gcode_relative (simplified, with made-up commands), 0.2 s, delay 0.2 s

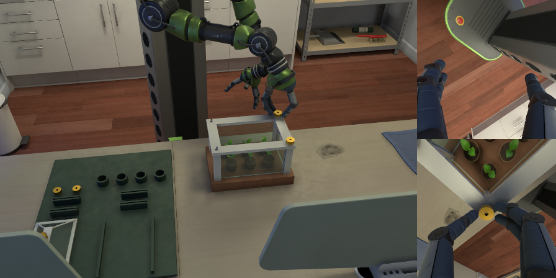R 495 60 929, 1 0 -100, -90 -43 0, 26, tips 0 -22 146, 12 21 147, -12 21 146. L 78 218 704, -28 -20 -94, -77 -53 34, 126, tips 0 75 145, 12 -74 147, -12 -74 147. Base. Camera 1252 -646 1640, -67 39 -63, 52 85 -3

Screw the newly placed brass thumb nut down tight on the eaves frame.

T1 G91 G1 X-0.1 Y0.3 Z-0.3 A-0.1 B0.1 C-14.9 S17.2
T1 M100 (thumb) 0.0 1.2 -0.4
T1 M100 (index) 0.0 -2.3 0.0
T1 M100 (middle) 0.0 2.8 0.3
